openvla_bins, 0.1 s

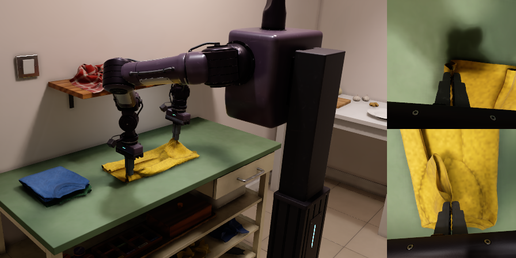R -80 36 1754, -11 95 30, -73 -29 62, 2. L -249 167 1521, -4 94 33, -73 -25 63, 3. Base. Camera 1492, 4 -94 -33

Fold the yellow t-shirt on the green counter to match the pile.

124 132 133 128 127 130 4 126 129 129 128 128 128 7 128 128 128
